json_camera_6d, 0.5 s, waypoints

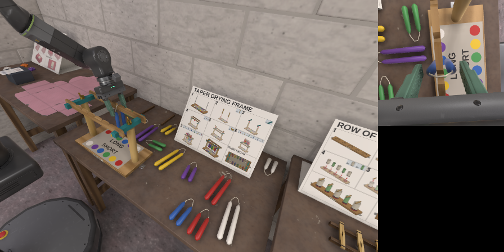R -310 -69 781, 20 88 43, -54 47 -70, 56. Base. Camera 649, 8 -79 -61
{"arm": {"position": [-0.310, -0.069, 0.781], "rotation": [0.815, 0.100, -0.570, -0.545, 0.466, -0.697], "gripper": 0.056}, "base": [0.000, 0.000, 0.000]}

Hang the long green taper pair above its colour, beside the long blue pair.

{"arm": {"position": [-0.295, -0.141, 0.766], "rotation": [0.835, 0.212, -0.507, -0.543, 0.469, -0.697], "gripper": 0.056}, "base": [0.000, 0.000, 0.000]}
